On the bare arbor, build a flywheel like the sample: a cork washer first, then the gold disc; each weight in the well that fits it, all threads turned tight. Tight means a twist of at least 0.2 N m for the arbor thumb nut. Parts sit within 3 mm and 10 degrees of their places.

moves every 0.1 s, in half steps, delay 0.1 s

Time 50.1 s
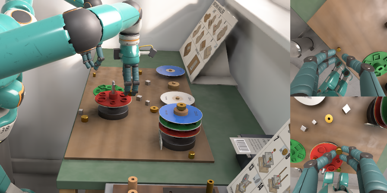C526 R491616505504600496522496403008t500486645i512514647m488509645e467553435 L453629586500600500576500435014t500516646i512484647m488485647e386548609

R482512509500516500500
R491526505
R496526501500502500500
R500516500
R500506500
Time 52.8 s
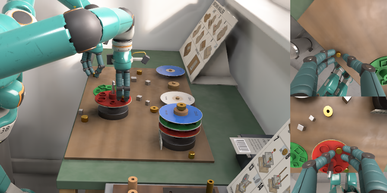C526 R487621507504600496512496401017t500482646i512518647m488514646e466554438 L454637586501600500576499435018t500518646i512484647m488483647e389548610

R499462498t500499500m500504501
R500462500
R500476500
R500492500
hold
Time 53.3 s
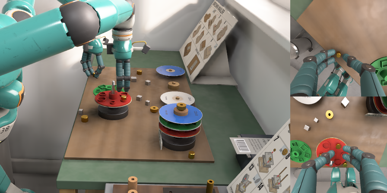C526 R487614507504600496512496401019t500481646i512518647m488517646e465550437 L454637586501600500576499435018t500518646i512484647m488483647e389548610

hold
Lt500494500i500506500m500505500
hold
Lt500494500i500506500m500505500
Lt500494500i500506500m500505500
Lt500499500i500502500m500505500
Li500501499m500505500
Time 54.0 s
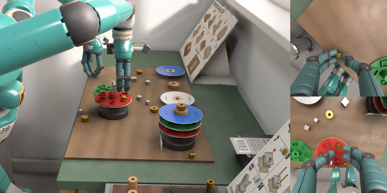C526 R487614507504600496512496401019t500481646i512518647m488517646e465550437 L454637586501600500576499435006t500512646i512489648m488489647e389548610

Lt500500499m500506500
Lt500495498i500505498m500501499
Lt500493497i500506498m500501498
Lt500494498m500500499
R499492498 L500492500
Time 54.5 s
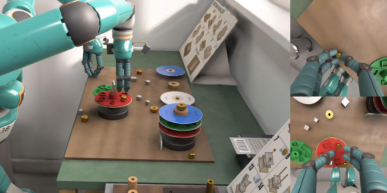C526 R487614507504600496512496401019t500481646i512518647m488517646e465550437 L454637586501600500576499435002t500511645i512489647m488494646e389548610

R496476495 L500478500
R489468482502498499500 L500464494e487504499
R479472462502494499500 L504454484
R466486439501492502500 L512454461501498502500
R456506419501490502500 L521462436
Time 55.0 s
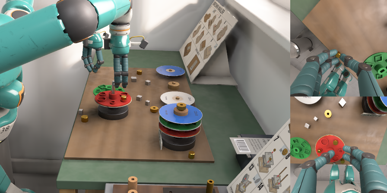C526 R484609501504600497515497401019t500481646i512518647m488517646e465546428 L454629584501600500576499435002t500511645i512489647m488494646e388549610

R448518407501488502500e497490397 L526470416502496501500
R445522403501486502500e492492398 L529472404
R445522403501486504500e486498400 L530470400502496499500
R445522403501488504500 L531468399502494499500
R445522403501488504500 L531468399502494501500
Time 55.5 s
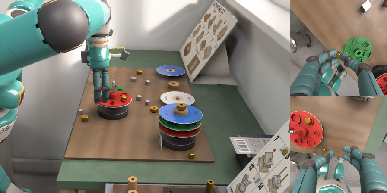C526 R469613477503600499526498403019t500481646i512518647m488517646e462545401 L461620560500600502578501438002t500511645i512489647m488494646e413556612

R446522405501486504500 L531468399501496502500
R452520414499488502500 L531470399501496502500e637530455
R459516429499490502500 L531470397502494501500e635520434
R468512447501492502500 L531468397
R479508464 L530470400500496500500
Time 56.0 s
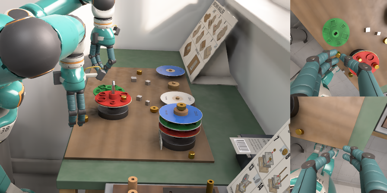C526 R456619454501600500536500407019t500481646i512518647m488517646e454548379 L469612532499600504581503441002t500511645i512489647m488494646e450564598

R490504480501498502500 L530472400500496500500
R496502493 L531478397502496501500
L529496404502496501500e563484407
Re499494504 L524524418500496500500e542486428
L517546443
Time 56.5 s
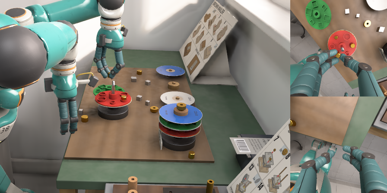C526 R454619451501600501538500407019t500481646i512518647m488517646e452549377 L477607508497600506583505444002t500511645i512489647m488494646e468563577

L508560469498498501500
L503558489
L501540498
L500522500
hold
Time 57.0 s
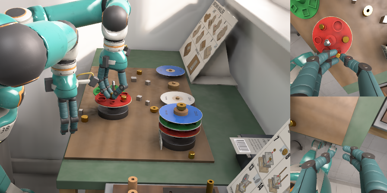C526 R455619451501600501538500407019t500481646i512518647m488517646e452548377 L479620500497600505584505446002t500511645i512489647m488494646e472568571

hold
hold
Rt500496500i500504500m500505500 L500502500502500499500
L502504499
Rt500496500 L501506498
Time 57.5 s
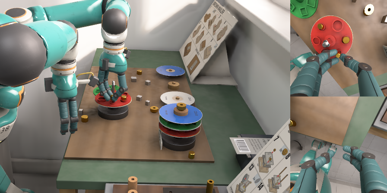C526 R454619451501600501538500407025t500479646i512521647m488520646e452548377 L479621500497600506584505446002t500511645i512489647m488494646e473569570

L500506500
L500506500
L500506500
hold
L500504500
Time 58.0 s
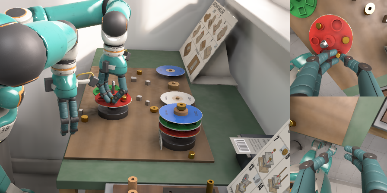C526 R454619451501600501538500407028t500477646i512522647m488522646e452548377 L479623500497600506584505446002t500511645i512489647m488494646e473570570

hold
hold
hold
Lt500498500i500504499
Lt500499500i500501500
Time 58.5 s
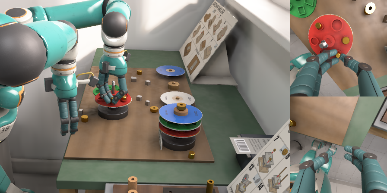C526 R454619451501600501538500407028t500477646i512522647m488522646e452548377 L479623500497600506584505446002t500511645i512489647m488494646e473570570

Lt500501500i500498500m500498500
Lt500503499i500497499m500497500
Lt500504499i500496499m500495500
L500496500t500508500i500493500m500490501
L500482500t500510500i500492500m500487501
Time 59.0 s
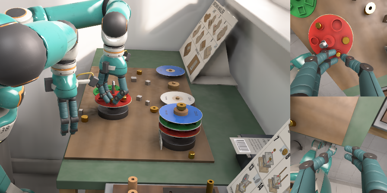C526 R454619451501600501538500407028t500477646i512522647m488522646e452548377 L479623500497600506584506446012t500515645i512484647m488489646e473570570

R501500502 L501466502
R500502515 L502444506
R501504533 L502430514
R504506557 L507440538
R506510579 L512462563499500498500m500499500
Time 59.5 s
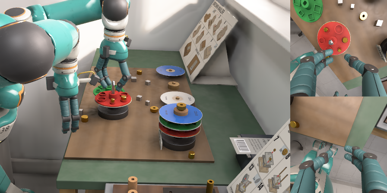C526 R455620455501600501538500407028t500477646i512522647m488522646e454548380 L480610502497600506584505446028t500523645i512478647m488479647e472565571

R507514596e543498600 L517488587e450492573
R507516604e538500610 L519510601e439500584
R506520602e530506610 L520522607498500501500
R505526596 L520526607
R505524584 L520528607498500499500
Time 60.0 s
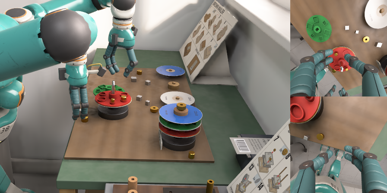C526 R457625484500600500538500407028t500477646i512522647m488522646e466549412 L485611530498600504584504446028t500523645i512478647m488478647e454564594

R505518567 L522528604
R503512547 L520526605
R502508529 L520528605499500498500
R501504512 L522528606
L522528606498500499500
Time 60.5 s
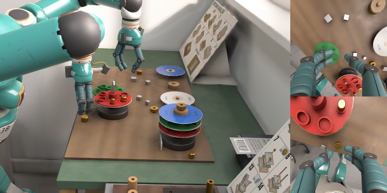C526 R457628495500600500538500407028t500477646i512522647m488522646e468552423 L491618558499600502584502446028t500523645i512478647m488478647e436564607

R500500500 L520528607
L520528605
L519526603500500500500
L520526600498500499500
L517524587
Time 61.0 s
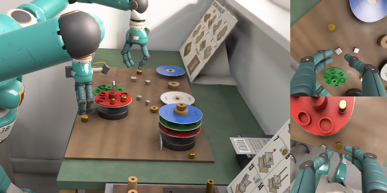C526 R457628495501600501538500407028t500477646i512522647m488522646e468552423 L496626587500600500584500446028t500523645i512478647m488478647e426563611

L514518571
L509512547
L506508529
L504504513
hold
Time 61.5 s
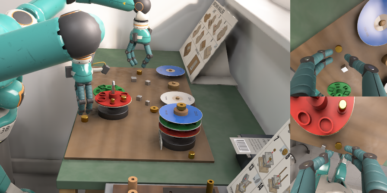C526 R457628495501600501538500407028t500477646i512522647m488522646e468552423 L498629599500600500584500446028t500523645i512478647m488478647e425563611

hold
hold
R500510500498498501500
R500520500
R500532500
R500536500
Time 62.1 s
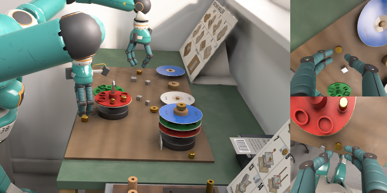C526 R457630495500600500538500408028t500477646i512522647m488522646e468553424 L499629599500600500584500446028t500523645i512478647m488478647e425564611

R500530500
R500518500
R500508500
R500504500
hold
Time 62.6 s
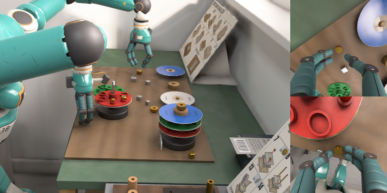C526 R457637495500600500538500408028t500477646i512522647m488522646e469557425 L499629599500600500584500446028t500523645i512478647m488478647e425564611

hold
Rt500505500i500495500m500496500
Ri500494500m500495500
Rt500505500i500494500
Rt500505500i500495500m500495500
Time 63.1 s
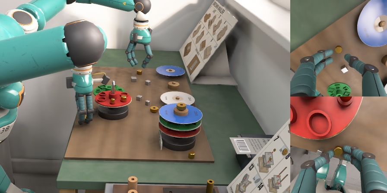C526 R458637495500600500538500408021t500481646i512518647m488519646e469557425 L499629599500600500584500446028t500523645i512478647m488478647e425564611

Rt500502499i500498499m500499500
Rt500505498i500496498m500497499
R500496500i500495498
R500484500t500505498i500494498m500497499
R502466501t500504499
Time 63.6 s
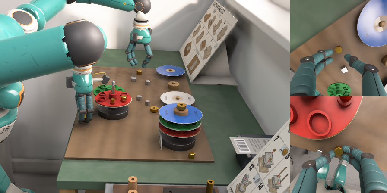C526 R457636495500600500538500408015t500483645i512517647m488515646e469557425 L499629599500600500584500446028t500523645i512478647m488478647e425564611

R511444509499500498500e488462501
R522426519
R536428531498500499500
R545442539497500497500
R542466538497500497500
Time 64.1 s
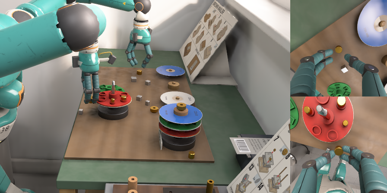C526 R463620500502600499538498408014t500484645i512517647m488514645e466549426 L499629599500600500584500446028t500523645i512478647m488478647e425563611

R534488530
R521510517498500499500
R509520508
R501514502
R500504500
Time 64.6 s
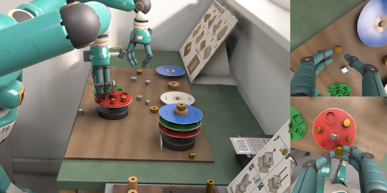C526 R470620506503600497538496408014t500484645i512517647m488513645e466551434 L499629599500600500584500446028t500523645i512478647m488478647e425563611

hold
hold
R500504500504500499500
R500506500506500498500
R500506500
R500506500
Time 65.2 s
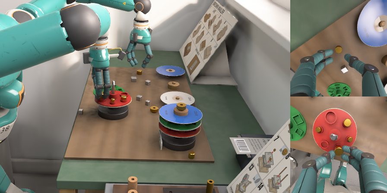C526 R470621506504600499538498408014t500484645i512517647m488513645e466551432 L499629599500600500584500446028t500523645i512478647m488478647e425563611

R500506500
R500506500
R498506501
R498506501
hold
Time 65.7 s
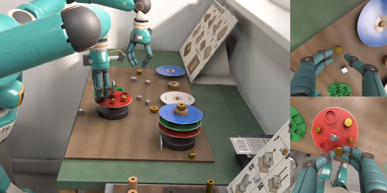C526 R469623506504600499538498408014t500484645i512517647m488513645e467552432 L499629599500600500584500446028t500523645i512478647m488478647e425563611

hold
hold
Rt500502499i500497499 L500510500
Rt500501500i500499500 L500520500
Rt500498500i500502500m500502500 L498530501498500501500
Rt500497500i500503500m500503500 L500534500
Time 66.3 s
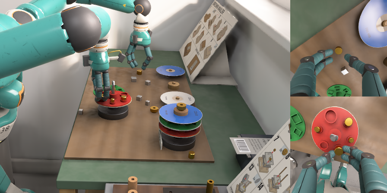C526 R469623506504600499538498408015t500483645i512517647m488513645e467552433 L499632599500600500584500446028t500523645i512478647m488478647e425564611

Rt500496500i500503500m500504500 L500530500
R500496500 L500520500
R500484500m500503501 L500508500
R500470500m500503501 L500502500
R500462500
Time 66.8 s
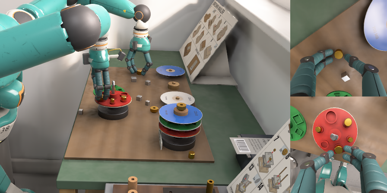C526 R469620506504600499538498408023t500479645i512520647m488518646e466550432 L499637599500600500584500446028t500523645i512478647m488478647e426565612

R500462500
R500476500m500501500
hold
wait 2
R500500500 Lt500496501i500506500m500505500
hold
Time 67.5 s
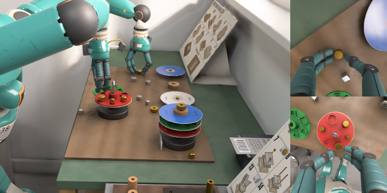C526 R469614506504600499538498408024t500479645i512520647m488520646e465548432 L498637599500600500584500446028t500523645i512478647m488478647e426565612

Lt500495500i500506500m500505500
Lt500498499i500502499m500501499
Lt500495498i500504499m500504499
Lt500494498i500505498m500504499
R498500494500502500500 L500492500
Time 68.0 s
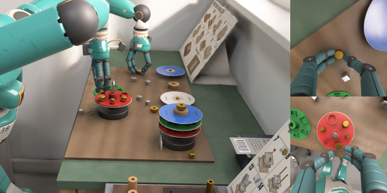C526 R469614506504600499538498408024t500479645i512520647m488520646e465548432 L498637599500600500584500446017t500518645i512483647m488484646e426565612

R493502483500508500500 L500480500
R488502464500514500500 L499464496500502500500
R480502443501522502500e498484449 L499454488500506500500t500497499i500506498
R475504426501530502500e495480431 L494456466500512500500
R469506415501534502500e491482419 L491466440502522499500
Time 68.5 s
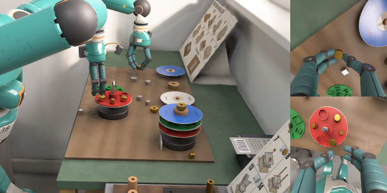C526 R467615499503600499529498404024t500479645i512520647m488520646e465546425 L498631598500600500583500444014t500517645i512483647m488487646e425564611

R468510411501536502500 L489472418502530501500
R469514415501534502500 L486474406501534502500e521498492
R472516425501530502500 L485472402501536502500e524498491
R476514438501526502500 L486472400501536502500e535498486
R483510455501518502500 L486474400502536501500e541504484
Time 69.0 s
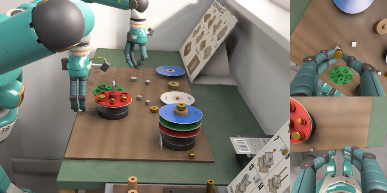C526 R459618477502600500498500400024t500479645i512520647m488520646e462543404 L495622576500600501565501424014t500517645i512483647m488487646e429563610

R490506472501512502500 L486474400502538499500
R495504483 L483478399500538500500
R498502494498502501500 L485480398500538500500
R500500500 L485484398501538502500
L485486398501538502500
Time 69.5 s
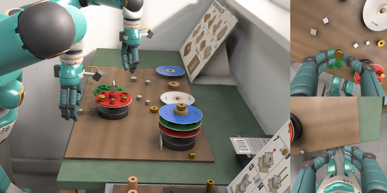C526 R456620469501600500488500401024t500479645i512520647m488520646e460543397 L491615546501600503532502405014t500517645i512483647m488487646e446565601

L485488398500536500500
L485488404500534500500e561500445
L487490418500530500500e552498448
L489496434500524500500e541500455
L493512454500516500500
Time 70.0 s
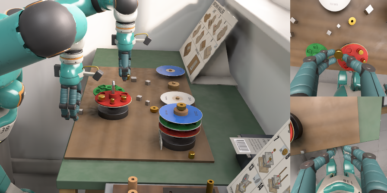C526 R456619469501600500488500401024t500479645i512520647m488520646e460543397 L487613521501600504501504400014t500517645i512483647m488487646e461566587

R500500500 L497532476500508500500
L500540492498504501500
L499532498
L500520500
hold
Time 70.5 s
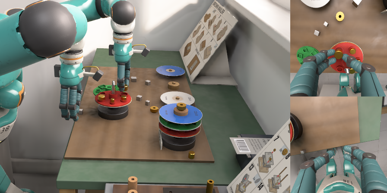C526 R456619469501600500488500401024t500479645i512520647m488520646e460543397 L486619516501600503495503400014t500517645i512483647m488487646e464570586

hold
hold
L498502501
L498506501502500499500
L501506502
L500504500
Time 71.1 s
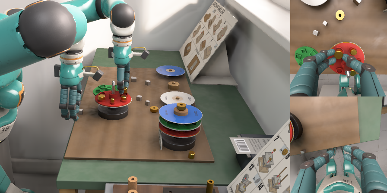C526 R456619469501600500488500401024t500479645i512520647m488520646e460543397 L486621517502600504495504400014t500517645i512483647m488487646e464571586

L500506500
L500506500
L500506500
L500504500
hold
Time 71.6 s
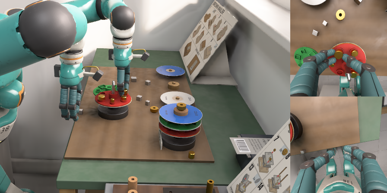C526 R456619469501600500488500401024t500479645i512520647m488520646e460543397 L486623517502600504495504400014t500517645i512483647m488487646e464571586

hold
hold
L500500500t500499500i500503499
Lt500499500i500501500
Lt500501500i500498500m500498500
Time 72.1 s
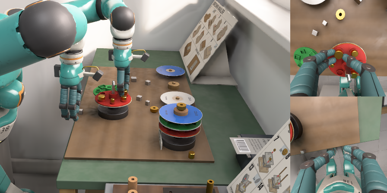C526 R456619469501600500488500401024t500479645i512520647m488520646e460543397 L486623517502600504495504400015t500517645i512483647m488487646e464571586

Lt500503500i500497500m500497500
Lt500504500i500496500m500495500
L500496500
L500486500m500496501
L500472500t500501500m500496501
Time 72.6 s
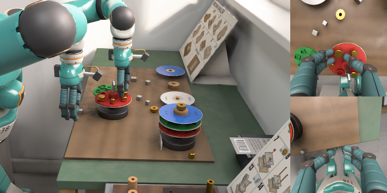C526 R456619469501600500488500401024t500479645i512520647m488520646e460543397 L486622517502600504495504400023t500521645i512479647m488482646e464571586

L500452500t500501500
L506438500
L524436497500504500500
L544440494498508501500
L562442493496512501500e511464472
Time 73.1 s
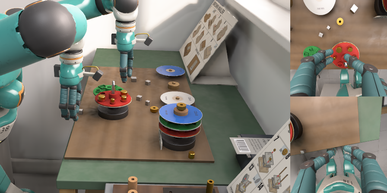C526 R456619469501600500488500401024t500479645i512520647m488520646e460543397 L491607516502600503492503400026t500522645i512479647m488479647e465565583

L575442493496514501500e513460465
L577444493498514501500e515460458
L574450491498512501500e515464456
L565456494498512501500e511464459
L551468496498510501500e507470467
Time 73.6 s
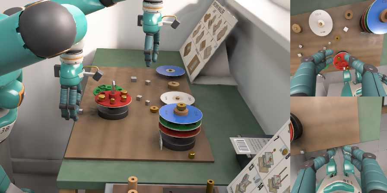C526 R456619469501600500488500401024t500479645i512520647m488520646e460543397 L509593514500600500481500402026t500522645i512479647m488479647e468557574

L536478496e504480476
L522486498499504498500
L510492499
hold
hold
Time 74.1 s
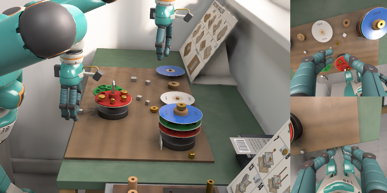C526 R456619469501600500488500401024t500479645i512520647m488520646e460543397 L516589514500600500476500403026t500522645i512479647m488479647e469552568

L500502500
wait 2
L500498515500504500500t500507500i500493500m500493500
L500498535500508500500
L497496563500516500500
L497494584500522500500
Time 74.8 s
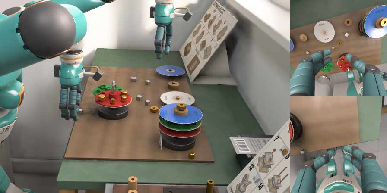C526 R456619469501600500488500401024t500479645i512520647m488520646e460543397 L516589519500600500472500404037t500528645i512473647m488474647e468553571

L496490601500526500500
L496492609501530502500
L497496611501530502500
L498500611500530500500e457504552
L498504609500530500500e456502548
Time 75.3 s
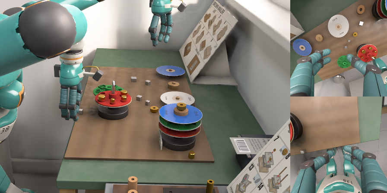C526 R456619469501600500488500401024t500479645i512520647m488520646e460543397 L515587547500600499449499414040t500529645i512472647m488472647e459555586

L497506605500528500500
L497508592502524499500
L496508574502520499500
L498504551500514500500
L499502532500510500500
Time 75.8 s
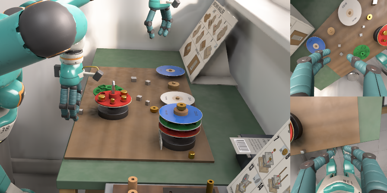C526 R456620469501600500488500401024t500479645i512520647m488520646e460543397 L514589571500600499431500428040t500529645i512472647m488472647e449556596

L500502515
L501500504
hold
hold
R513492501500494500500t500496500i500504499m500504500 L500500500
R530484502500484500500t500492500i500507499m500508500
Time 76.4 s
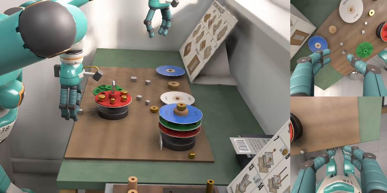C526 R456619469501600500488500401024t500479645i512521647m488520646e460543397 L514589574500600499429500430040t500529645i512472647m488472647e448557597

R551472504500472500500i500507500
R568462505500460500500
R583454505500452500500
R591450507500448500500i500501500e506504513
R594448508500446500500
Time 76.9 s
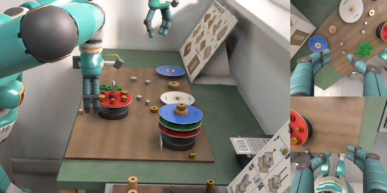C526 R471611470501600500517500401039t500471645i512527647m488527646e461545396 L514589574500600500429500430040t500529645i512472647m488472647e448557597

R594448508500444500500
R596452508500444500500
R598456507501442498500
R596458508501444498500
R591460507499446498500
